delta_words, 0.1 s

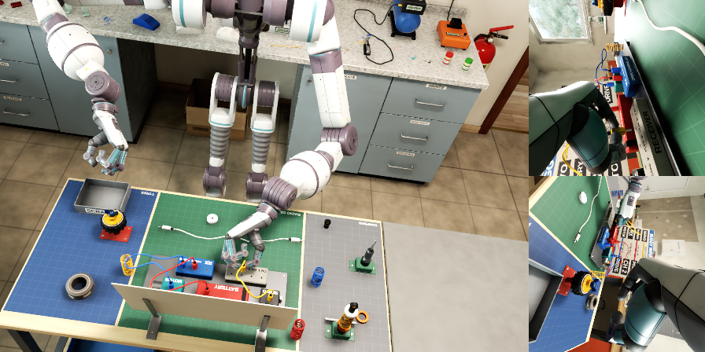R -397 1086 949, -45 58 -68, 83 0 -56, 12, tips 24 36 133, 26 81 135, 9 54 92. L 53 1210 709, 8 52 -85, 98 11 16, 1, tips 25 -42 133, 27 -69 136, 9 -56 80. Base. Camera 1293, 7 74 66, 100 -10 0

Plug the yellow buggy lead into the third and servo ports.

R right 0t500500500i500500499m500500499 L left 1 down 1 near 1 tipaway 1 tipright 1 close 1t501496498i501505497m500500500
